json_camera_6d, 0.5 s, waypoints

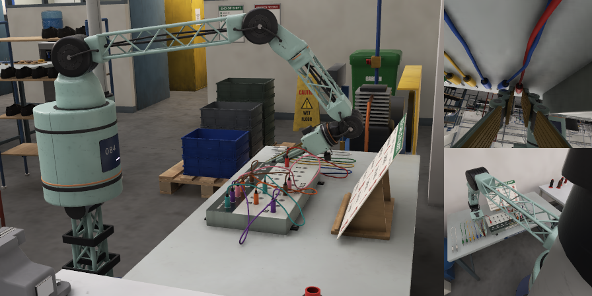R 190 59 2063, -79 43 43, -34 26 -90, 18. Base. Camera 633, -4 -96 -26
{"arm": {"position": [0.190, 0.059, 2.063], "rotation": [0.500, 0.864, 0.061, -0.343, 0.263, -0.902], "gripper": 0.018}, "base": [0.000, 0.000, 0.000]}

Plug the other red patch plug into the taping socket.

{"arm": {"position": [0.202, 0.059, 2.059], "rotation": [0.502, 0.863, 0.061, -0.344, 0.264, -0.901], "gripper": 0.021}, "base": [0.000, 0.000, 0.000]}
